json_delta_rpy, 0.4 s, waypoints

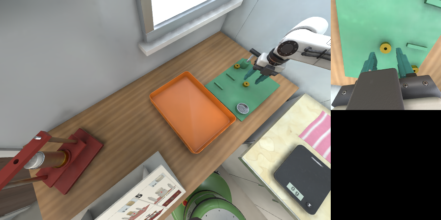R 700 -347 69, 0 1 -100, 72 70 0, 46. Base. Head -17 69. Camera 496 178 534, 35 -11 -93, -30 -96 0

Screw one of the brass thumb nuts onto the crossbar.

{"arm": {"position": {"x": -0.9, "y": -0.7, "z": -42.3}, "rotation": {"roll": -0.5, "pitch": -0.2, "yaw": 0.0}}, "base": {"forward": 0.2, "left": -0.1, "turn_left": 0.0}, "head": {"pan": 0.0, "tilt": -0.1}}
